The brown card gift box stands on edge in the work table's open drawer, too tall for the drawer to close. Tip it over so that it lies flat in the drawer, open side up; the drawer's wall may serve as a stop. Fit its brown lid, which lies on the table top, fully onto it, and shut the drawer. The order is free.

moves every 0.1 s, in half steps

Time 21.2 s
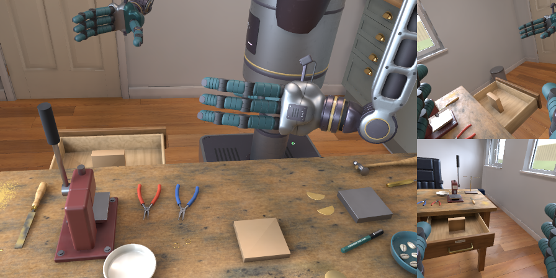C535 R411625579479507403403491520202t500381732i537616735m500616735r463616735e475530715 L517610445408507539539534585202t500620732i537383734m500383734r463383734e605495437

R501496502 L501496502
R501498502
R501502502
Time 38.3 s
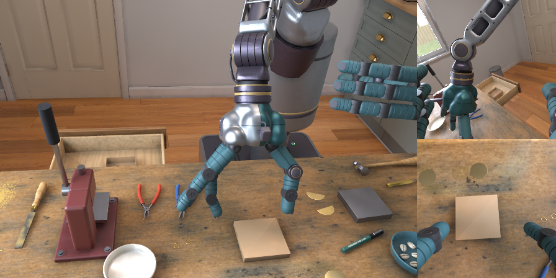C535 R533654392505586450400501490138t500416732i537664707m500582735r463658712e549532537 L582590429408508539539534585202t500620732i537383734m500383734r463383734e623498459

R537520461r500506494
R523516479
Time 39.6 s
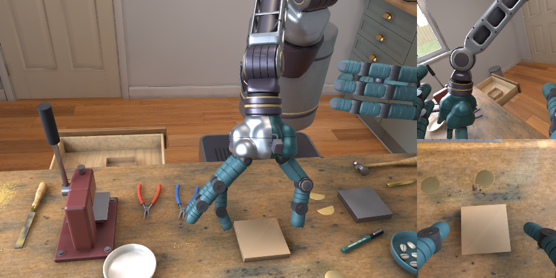C535 R537657387505585448400500491138t500416732i537664707m500582735r463662708e551539535 L582590429408507539539534585202t500620732i537383734m500383734r463383734e623498459

R503518501r500502498
R503532501500498500500m500495500
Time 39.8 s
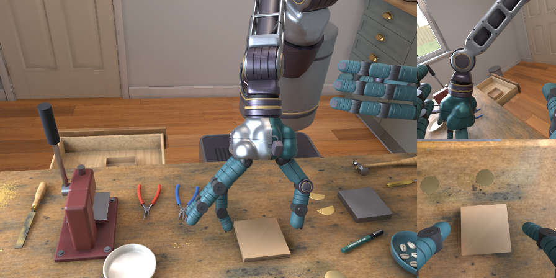C535 R538659387505585448400500491132t500419732i537664707m500579734r463662709e550541535 L582590430408507539539534585202t500620732i537383734m500383734r463383734e623498459

R503536501m500495500
R503534501m500495500
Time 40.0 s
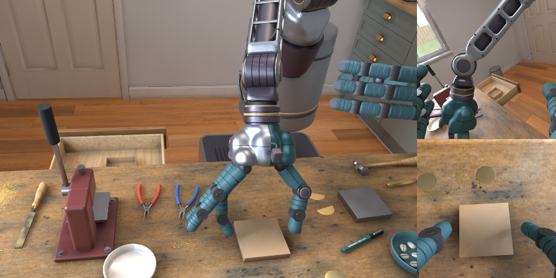C535 R538663387505585448401500490128t500420732i537664707m500576734r463661709e550545534 L582590429408507539539534585202t500620732i537383734m500383734r463383734e623498459

R503526501t500502500m500495500e493540497
R502516503t500503500m500495500e492530498
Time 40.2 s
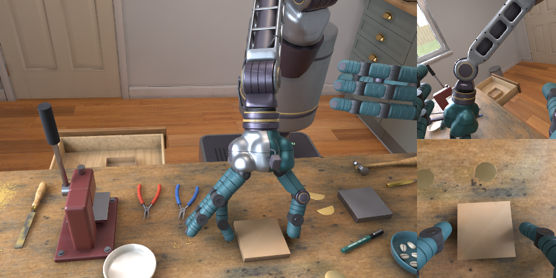C535 R538667387506585448401500490124t500420732i537664707m500573734r463661709e549547534 L582590429408507539539534585202t500620732i537383734m500383734r463383734e623498459

Rt500504500m500495500
Rt500504500m500495500
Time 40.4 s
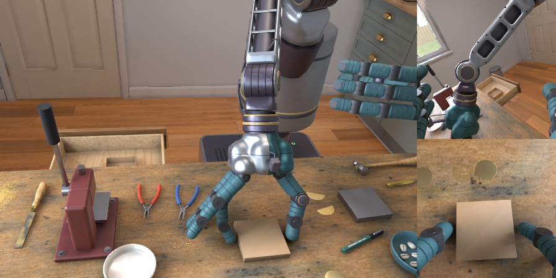C535 R538668387505585448401500490120t500422732i537664707m500570734r463661709e548548534 L582590429408507539539534585202t500620732i537383734m500383734r463383734e623498459

Rm500495500
Rt500503500m500495500
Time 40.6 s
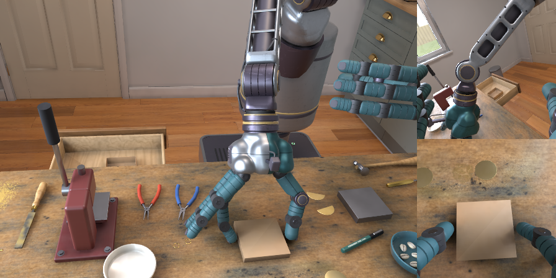C535 R538668387505585448401500490115t500424732i537664707m500567734r463661709e548548534 L582590430408507539539534585202t500620732i537383734m500383734r463383734e623498459

R501496502t500503500m500495500
Rt500504500m500495500
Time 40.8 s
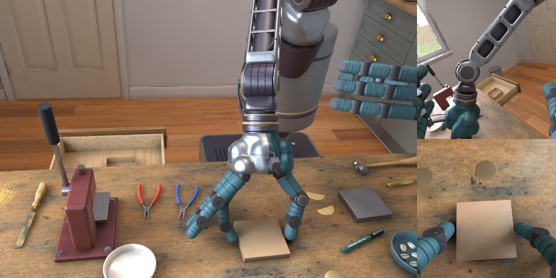C535 R538668387505585448401500490110t500426732i537664707m500564734r463661709e548548534 L582590429408507539539534585202t500620732i537383734m500383734r463383734e623498459

Rt500504500m500495500
Rt500504500m500495500
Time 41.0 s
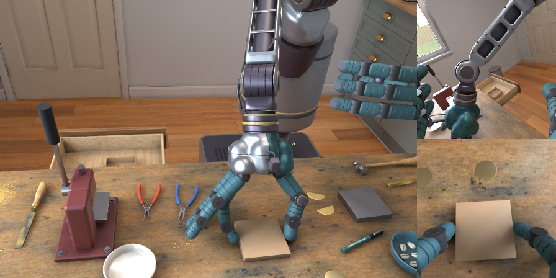C535 R538668387505585448401500490105t500428732i537664707m500561735r463661709e548548534 L582590429408507539539534585202t500620732i537383734m500383734r463383734e623498459

Rt500501500m500499500
Rt500503500i500496504m500495500r500500499
Ri500491508r500496504
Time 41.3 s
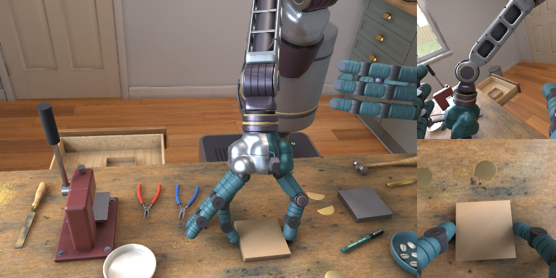C535 R538668387505585448401500490105t500428732i537663707m500561735r463660710e548548534 L582590429408507539539534585202t500620732i537383734m500383734r463383734e623498459

Rt500504500i500490508m500494500r500494505
Ri500490508r500495504
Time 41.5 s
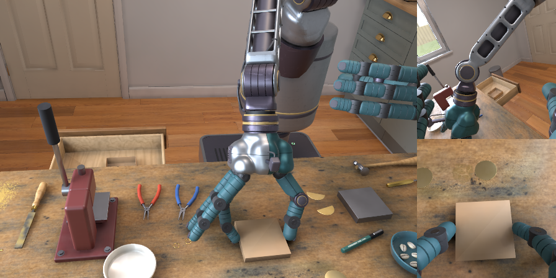C535 R538668387505585448401500490104t500428732i537656714m500560735r463656714e548548534 L582590429408507539539534585202t500620732i537383734m500383734r463383734e623498459

Ri500490508m500495499r500495504
R500486504i500490507r500495503
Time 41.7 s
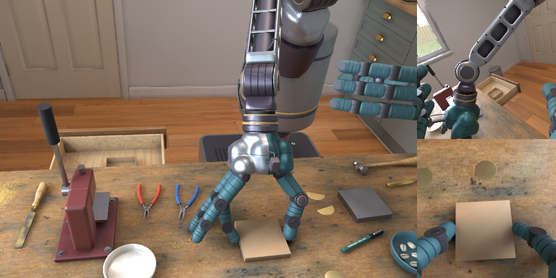C535 R538668387505585448401500490103t500428732i537651718m500560735r463653717e548548534 L582590429408507539539534585202t500620732i537383734m500383734r463383734e623498459

R500466507i500495503r500497502
R489442516t500504500r500497502
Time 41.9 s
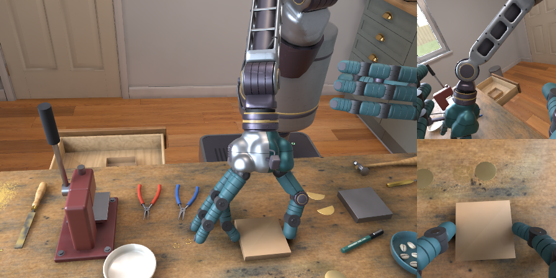C535 R538665387505585447401500490103t500428732i537644722m500560734r463649719e548545535 L582590429408507539539534585202t500620732i537383734m500383734r463383734e623498459

R478426532i500496502r500494504
R458432551 L502496503
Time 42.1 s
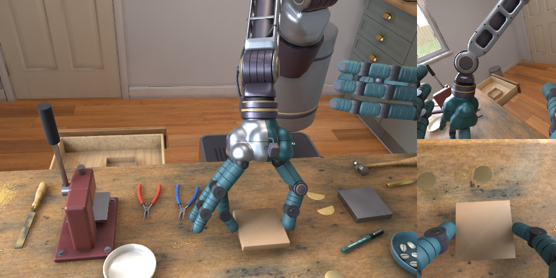C535 R535658389505585447401500490103t500428732i537644722m500560734r463647720e546537537 L582590429408507539539534585202t500620732i537383734m500383734r463383734e623498459

R443454572i500494503
R431482587r500497502
